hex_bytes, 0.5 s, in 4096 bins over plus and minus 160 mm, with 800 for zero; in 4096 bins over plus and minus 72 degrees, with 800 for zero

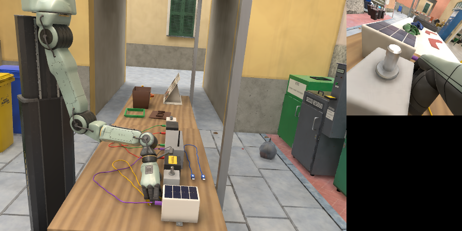R -15 700 1030, 23 97 -5, -7 -3 -100, 8, tips 23 35 128, 24 73 129, 8 52 85, -13 48 75. Base. Camera 697, 2 29 96, 100 -7 0

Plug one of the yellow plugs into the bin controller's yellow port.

800800800800800800FAC8048357FE8117E17F980180E7BB80080D7D1800800800
